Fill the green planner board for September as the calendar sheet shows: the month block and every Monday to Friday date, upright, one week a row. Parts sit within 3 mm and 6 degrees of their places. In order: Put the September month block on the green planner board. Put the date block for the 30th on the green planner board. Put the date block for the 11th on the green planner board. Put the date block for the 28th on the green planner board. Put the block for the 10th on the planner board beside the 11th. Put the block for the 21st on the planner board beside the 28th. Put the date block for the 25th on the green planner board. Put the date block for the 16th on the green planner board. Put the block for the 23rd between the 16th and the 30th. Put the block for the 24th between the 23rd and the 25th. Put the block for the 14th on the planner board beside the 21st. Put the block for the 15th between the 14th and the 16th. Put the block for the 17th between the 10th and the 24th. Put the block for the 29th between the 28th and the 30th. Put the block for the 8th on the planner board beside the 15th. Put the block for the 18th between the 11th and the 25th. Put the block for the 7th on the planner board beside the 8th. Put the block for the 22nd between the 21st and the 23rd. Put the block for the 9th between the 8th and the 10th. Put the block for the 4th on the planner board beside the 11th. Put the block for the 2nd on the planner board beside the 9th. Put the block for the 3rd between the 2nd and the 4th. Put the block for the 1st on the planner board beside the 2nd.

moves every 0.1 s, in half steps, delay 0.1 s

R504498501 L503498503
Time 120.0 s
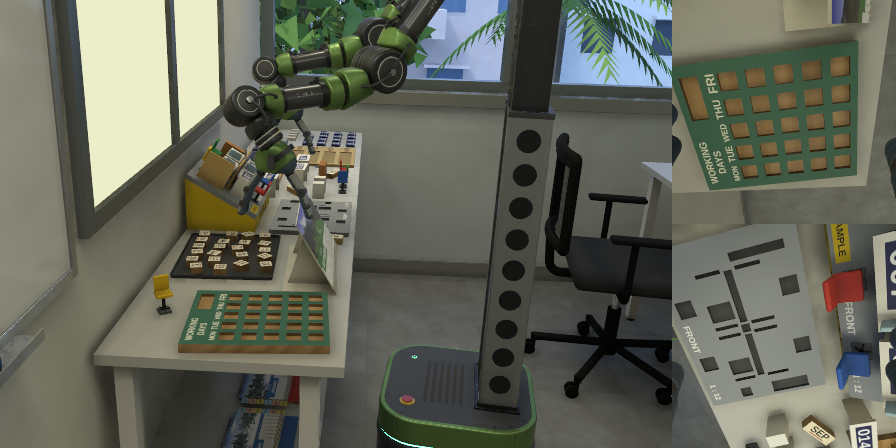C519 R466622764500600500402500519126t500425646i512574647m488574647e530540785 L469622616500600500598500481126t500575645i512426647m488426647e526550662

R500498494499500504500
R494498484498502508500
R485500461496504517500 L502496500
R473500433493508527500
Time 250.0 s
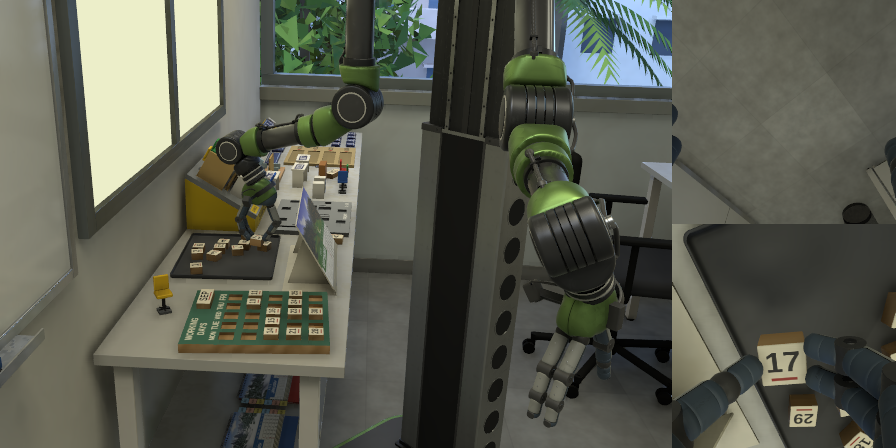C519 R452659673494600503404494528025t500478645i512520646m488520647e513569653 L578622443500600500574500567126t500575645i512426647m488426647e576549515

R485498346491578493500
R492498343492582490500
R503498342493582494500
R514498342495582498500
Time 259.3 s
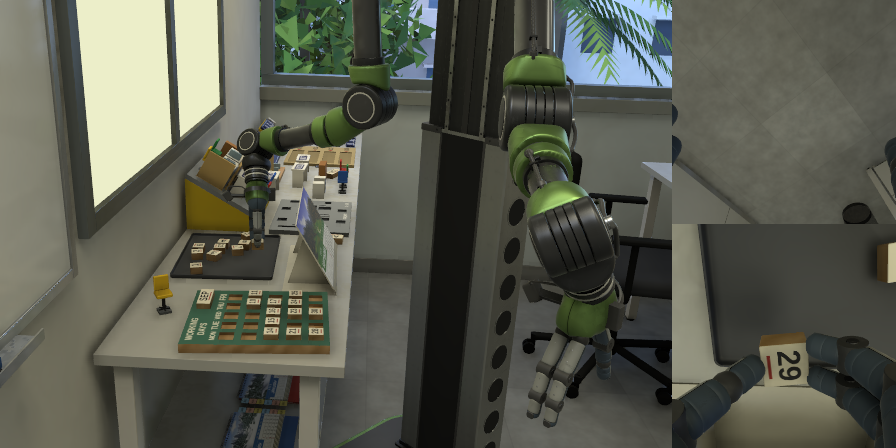C519 R454659665500600501482499598025t500479645i512522646m488521647e520568649 L578622443500600500574500567126t500575645i512426647m488426647e576549515

R532500350498430501500
R538500354497430499500
R544500358497432499500
R550500362496432500500
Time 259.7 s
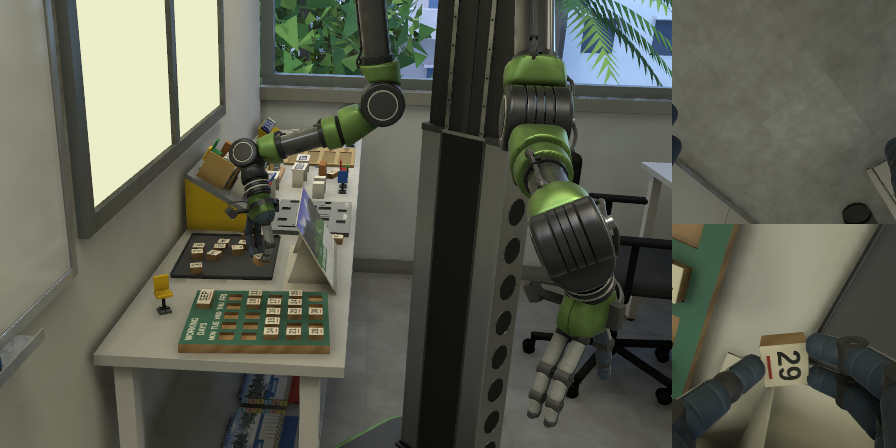C519 R459659640500600501444499583025t500479645i512522646m488521647e527567654 L578622443500600500574500567126t500575645i512426647m488426647e576549515

R558498365496434500500
R565498366496432500500
R572498368497432499500
R581500368497432499500
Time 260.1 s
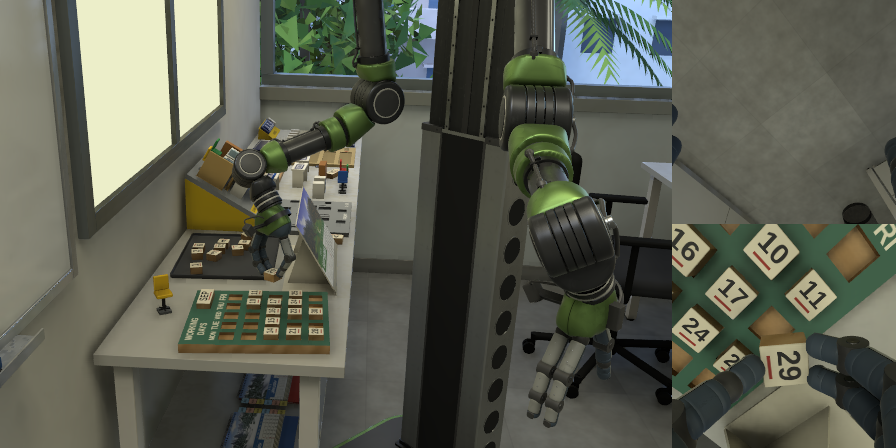C519 R469659616500600501416499554025t500479645i512522646m488521647e525568662 L578622443500600500574500567126t500575645i512426647m488426647e576549515

R587498370497432499500
R591498377497434499500
R590500388497440499500
R576510412498452496500
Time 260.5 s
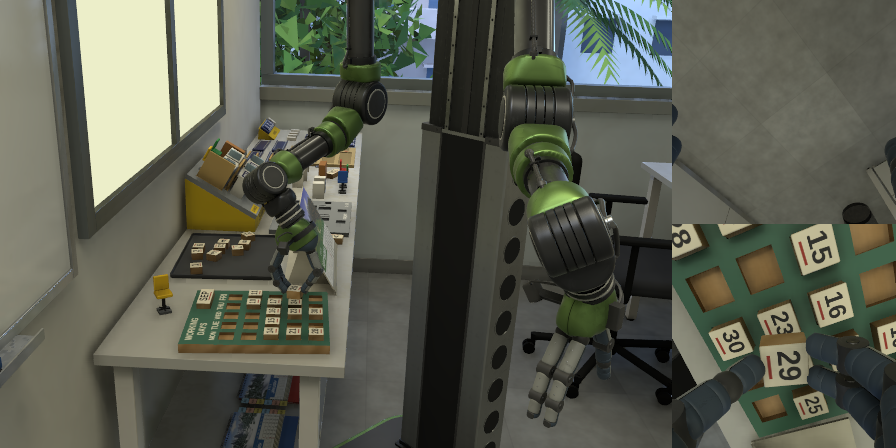C519 R483659594499600501402499518025t500479645i512522646m488521647e515569662 L578622443500600500574500567126t500575645i512426647m488426647e576549515

R558520437498464496500
R535530464t500509497i500491497m500490497
R517534484497490499500
R505526496
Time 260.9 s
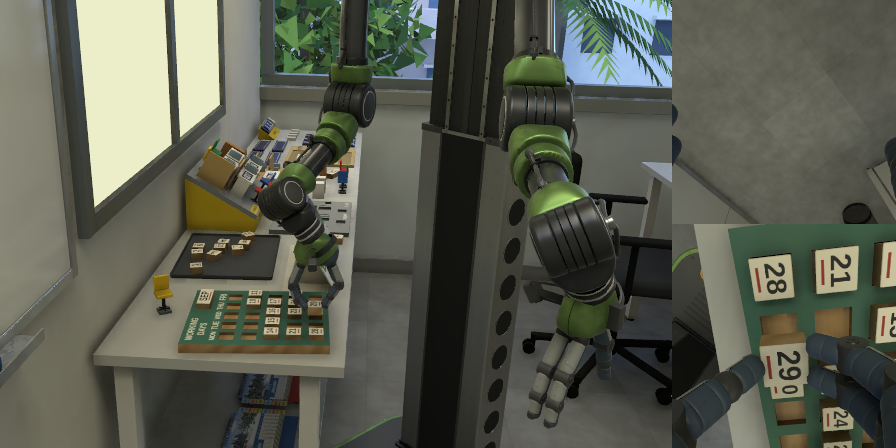C519 R493662584500600501400500498025t500479645i512522646m488521647e509569654 L578622443500600500574500567126t500575645i512426647m488426647e576549516

hold
hold
hold
hold
R501504502500498500500
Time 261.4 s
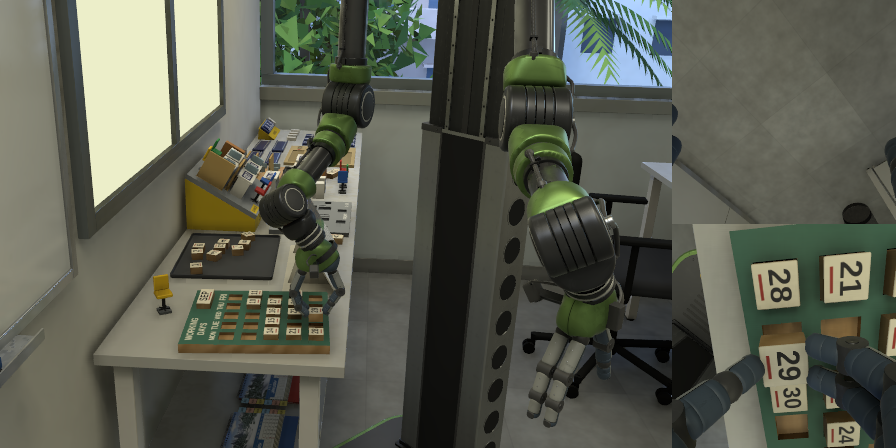C519 R493665583500600500400500497025t500479645i512521646m488521647e508569653 L578622443500600500574500567126t500575645i512426647m488426647e576549516

R501510502
R501516502501498502500
R501520502
R501520502
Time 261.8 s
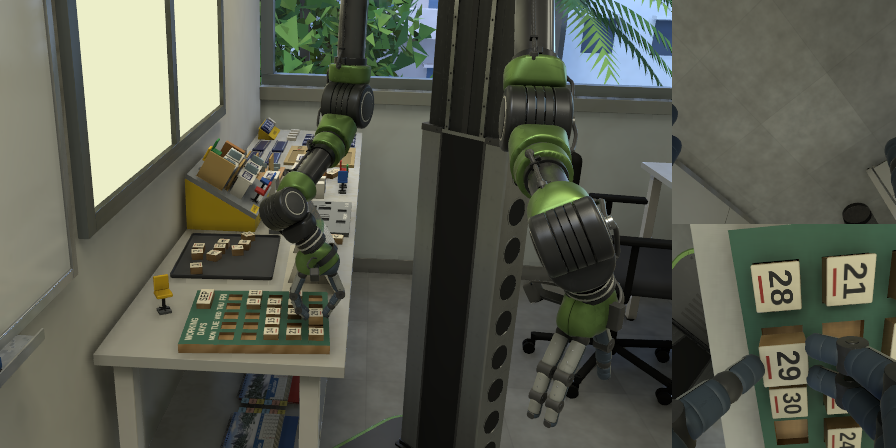C519 R493667583499600500400499496025t500479645i512521646m488521647e507569652 L578622443500600500574500567126t500575645i512426647m488426647e576549515

R501516502
R501514502
R501512502
hold
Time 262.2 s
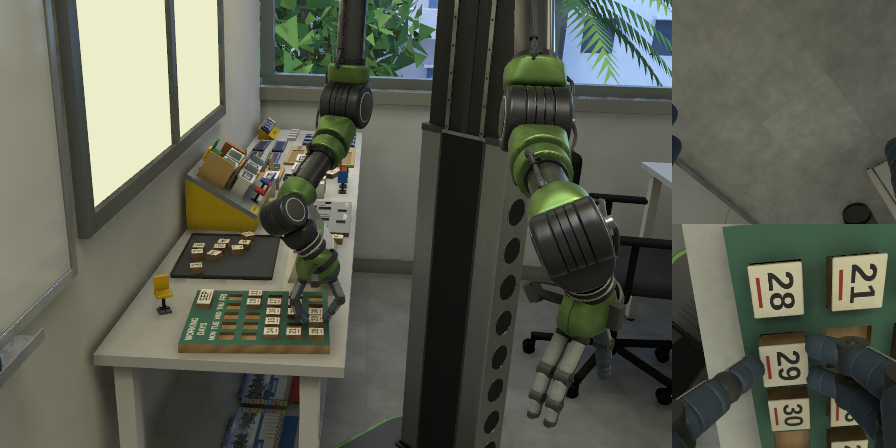C519 R493670583499600500400499496025t500479645i512521646m488521647e507569650 L578622443500600500574500567126t500575645i512426647m488426647e576549516

R499504503
hold
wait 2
Rt500507498i500494498m500493497
Rt500502499i500498499m500498499
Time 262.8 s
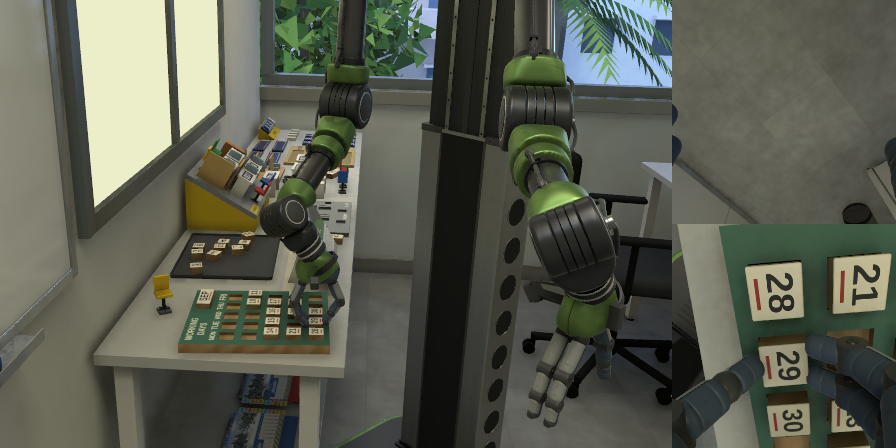C519 R493671583499600500400499496025t500479645i512521646m488521647e506569649 L578622443500600500574500567126t500575645i512426647m488426647e576549516

Rt500499500i500501500m500501500
Rt500498500i500502500m500502500
Rt500498500i500503500m500503500
hold
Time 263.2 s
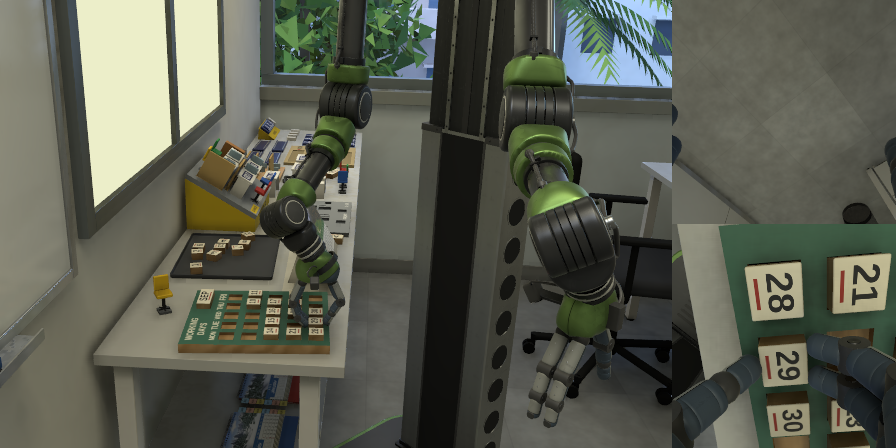C519 R493671583499600500400499496029t500477645i512523646m488522647e506569649 L578622443500600500574500567126t500575645i512426647m488426647e576549516

R501496502i500501500
R501486502t500499500m500501500
R500470504t500497500i500502500m500503500
R495452509500504500500t500497500
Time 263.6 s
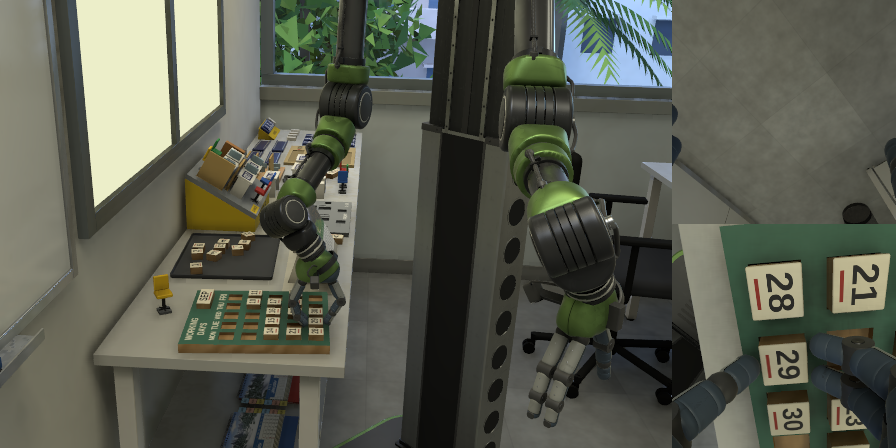C519 R493670583499600500400499496032t500476645i512525646m488525646e507569650 L578622443500600500574500567126t500575645i512426647m488426647e576549516

R485444515500512500500t500497500m500502500
R465454536500532500500
R442472557498554501500
R421490585498578501500
